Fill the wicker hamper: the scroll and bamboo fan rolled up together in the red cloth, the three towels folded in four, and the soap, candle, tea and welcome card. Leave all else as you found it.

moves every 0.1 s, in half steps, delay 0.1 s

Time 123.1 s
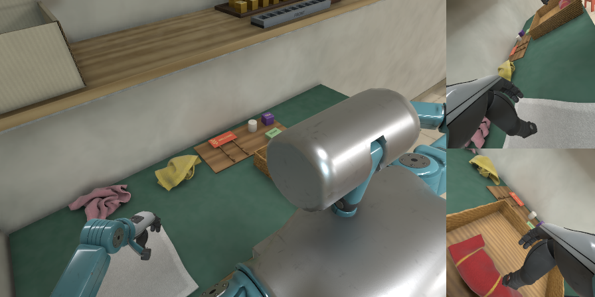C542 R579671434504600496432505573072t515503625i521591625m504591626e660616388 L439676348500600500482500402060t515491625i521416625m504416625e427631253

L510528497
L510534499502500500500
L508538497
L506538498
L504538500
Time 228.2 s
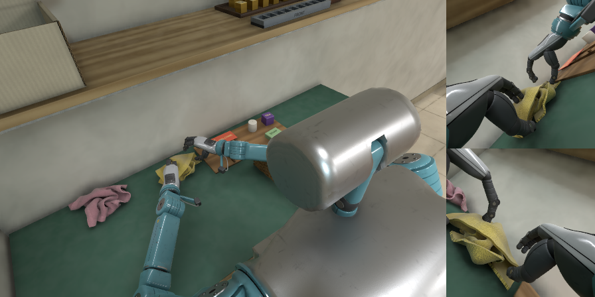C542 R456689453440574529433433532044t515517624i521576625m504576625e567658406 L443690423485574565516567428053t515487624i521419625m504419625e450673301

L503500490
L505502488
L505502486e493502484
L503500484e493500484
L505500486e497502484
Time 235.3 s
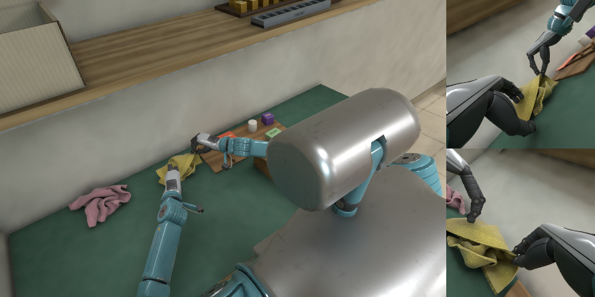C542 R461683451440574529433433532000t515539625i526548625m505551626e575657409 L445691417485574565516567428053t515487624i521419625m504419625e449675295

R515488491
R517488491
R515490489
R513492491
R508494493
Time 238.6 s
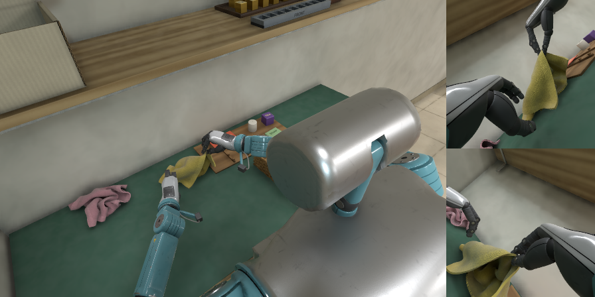C542 R474667433440574529433433532000t515539625i526548625m505551626e592657412 L445686405485574565516567427053t515487624i521419625m504419625e446674285

R503490488 L497498488
R503494492 L497500492
hold
hold
hold
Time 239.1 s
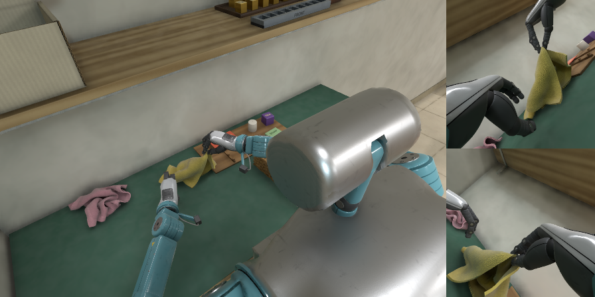C542 R475665430440574529433433532000t515539625i526548625m505551626e593657412 L445686403485574565516567428053t515487624i521419625m504419625e446674282

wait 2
R500496500
R500490500500500498500e499486510
R500484498498500496500e497480512
R500480498498500496500e497478512
R500474496498500496500
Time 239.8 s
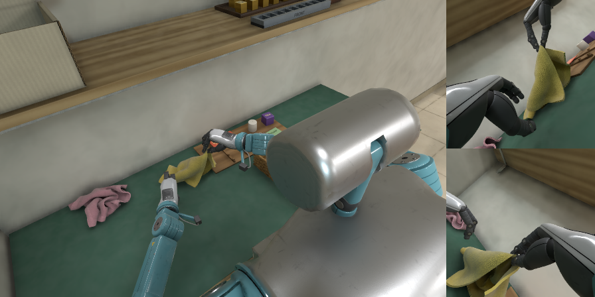C542 R475663430441576528431435532000t515539625i526548625m505551626e592654414 L445686403485574565516567428053t515487624i521419625m504419625e446674282

R500472498498500494500
R500470498498500494500
R500470498498500494500
R500468496496500494500
R498468496496500494500
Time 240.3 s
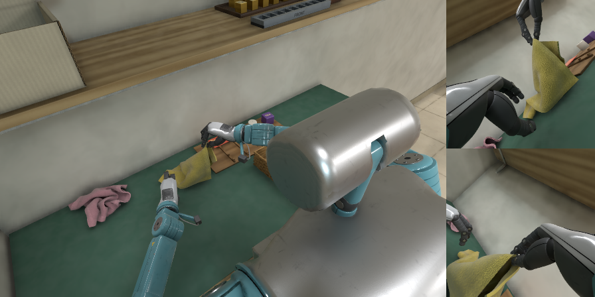C542 R475655429445579526428439534000t515539625i526548625m505551626e590647418 L445686403485574565516567428053t515487624i521419625m504419625e446674282

R498472496498500494500
R500478498498500494500
R500484498
R500488500
hold
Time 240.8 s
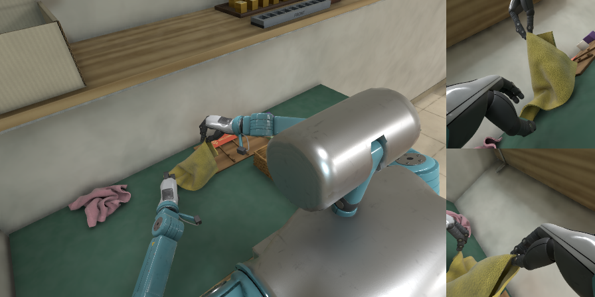C542 R475650429448582525426442535000t515539625i526548625m505551626e588643419 L445686403485574565516567428053t515487624i521419625m504419625e446674282

hold
hold
hold
hold
hold
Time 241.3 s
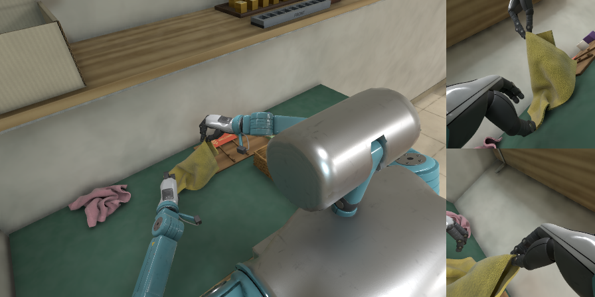C542 R475649429448582525426442535000t515539625i526548625m505551626e588642419 L445686403485574565516567428053t515487624i521419625m504419625e446674282

hold
hold
hold
hold
L502502502
L504504506
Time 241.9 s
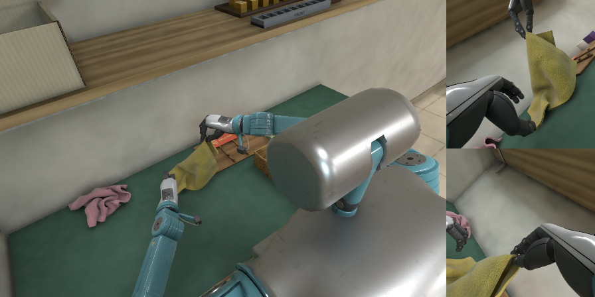C542 R475649429448582525426442535000t515539625i526548625m505551626e588643419 L445686403485574565516567428053t515487624i521419625m504419625e446674282

L509508511
L511510517
L511510519
L511510519
L511510517
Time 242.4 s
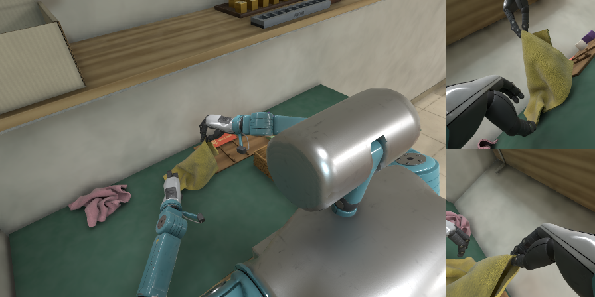C542 R475649429448582525426442535000t515539625i526548625m505551626e588643419 L447688407486574565516567428053t515487624i521419625m504419625e449676286

L511512517
L509508513
L507506510
hold
hold
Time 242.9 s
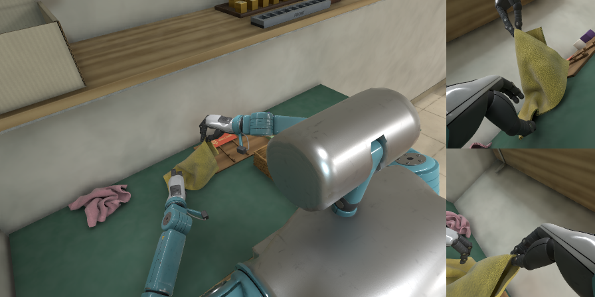C542 R475649429448582525426442535000t515539625i526548625m505551626e588643419 L449690410485574565516567427053t515487624i521419625m504419625e451677289

hold
L500500502
L502502506
L503502510
L503502514
L499500516
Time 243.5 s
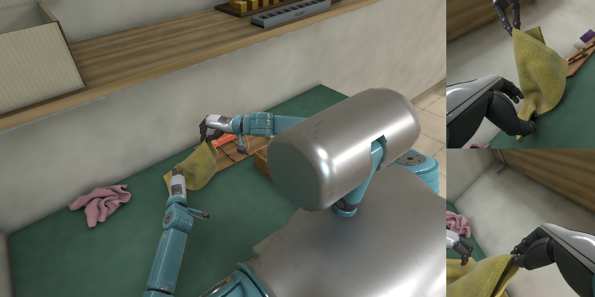C542 R475649429448582525426442535000t515539625i526548625m505551626e588643419 L450691412485574565516567427053t515487624i521419625m504419625e452678291

L497500518
L493502518
L491500517
L491500515
L491500513
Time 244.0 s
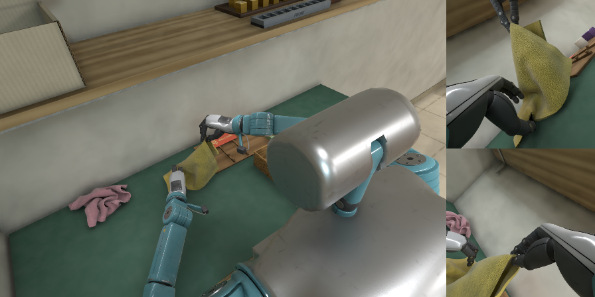C542 R475649429448582525426442535000t515539625i526548625m505551626e588643419 L448691417485574565516567428053t515487624i521419625m504419625e452677296

L493498511
L496498506
L498500502
hold
hold
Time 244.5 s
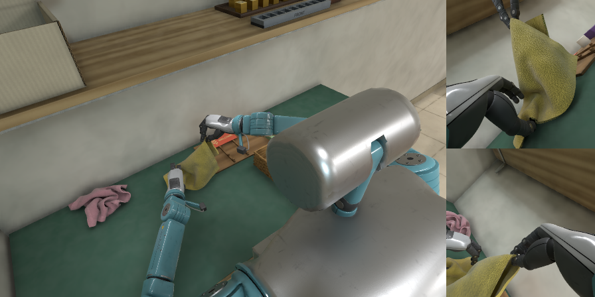C542 R475649429448582525426442535000t515539625i526548625m505551626e588643419 L447691418486574565516567428053t515487624i521419625m504419625e451676297

hold
L500502498t500498500i500502500m500502500
Lt500495500i500503500m500501500
L502502496t500497500i500502500m500502500
L502502496t500495500i500505500m500505500
L500502496i500505500
L500502496t500496500i500505500m500505500
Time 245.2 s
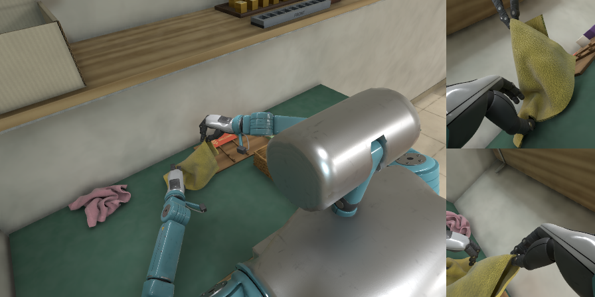C542 R475649429448582525426442535000t515539625i526548625m505551626e588643419 L447691418485574565516567428047t515484624i521422625m504421625e452676296

L500502496t500497500i500504500m500505500
L500502496t500497500i500505500m500505500
L500502496t500497500m500505500
L502502496t500496500i500505500m500505500
L502502496
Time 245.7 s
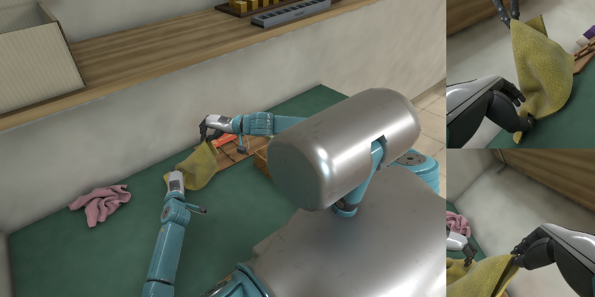C542 R475649429448582525426442535000t515539625i526548625m505551626e588643419 L447692417485574565516567428033t515478624i521430625m504430625e452677295

L500502496t500496500i500505500m500505500
L500504494t500496500
Li500505500m500505500
L500502496t499496500
L500502496t499496500i500505500m500505500
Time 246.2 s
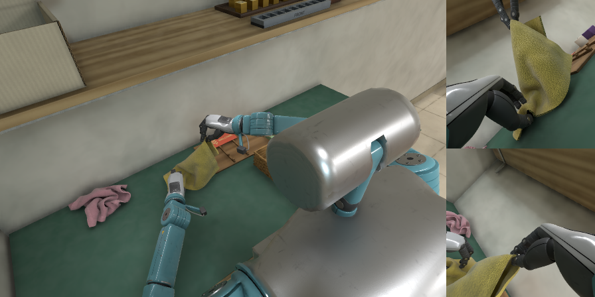C542 R475649429448582525426442535000t515539625i526548625m505551626e588643419 L447693415485574565516567428021t516473624i521437625m504437625e452677294

L500502496t500496500
L500502496t500496500i500505500m500505500
L502502496t500496500
L502502496t500496500i500505500m500505500
L500502496t500496500i500506500m500505500
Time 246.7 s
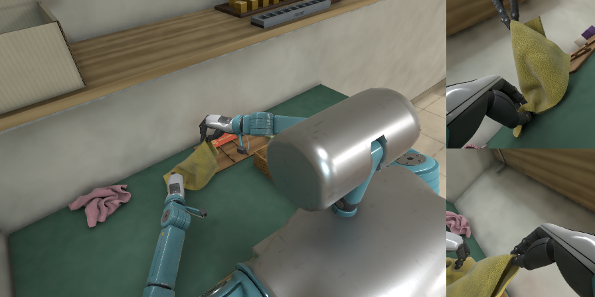C542 R475649429448582525426442535000t515539625i526548625m505551626e588643419 L448693414485574565516567428009t515467624i521443626m504443625e452678293

L500502496t500496500i500506500m500505500
Lt500495500i500506499m500505500
Lt500494500i500507498m500505500
Lt500493499m500506499
Lt501490497i499508498m500504498
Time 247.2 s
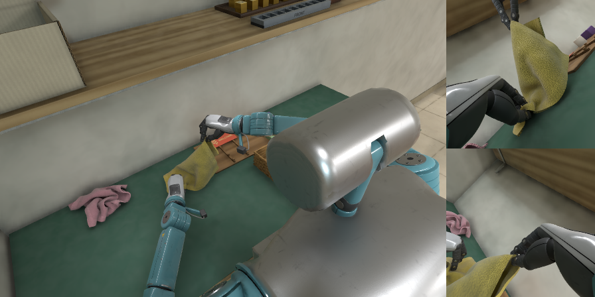C542 R475649429448582525426442535000t515539625i526548625m505551626e588643419 L448693414485574565516567428002t515466626i522448626m504448627e452678292

Lt501481494i498513495m501507496
Lt502475491i497517493m501508495
hold
hold
Lt502476491m500508496
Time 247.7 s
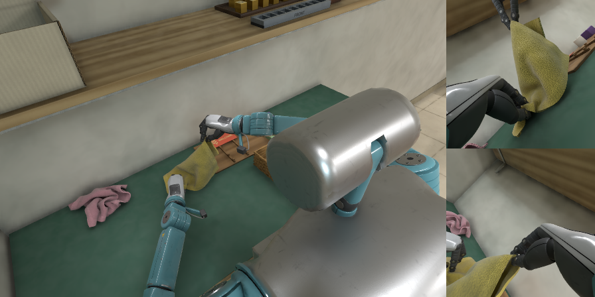C542 R475649429448582525426442535000t515539625i526548625m505551626e588643419 L448693414485574565516567428000t515464625i526450626m504450626e452678292

hold
hold
L500492498
R502502500 L500482496m502508496e486490497
R504506500 L501468492e480484495
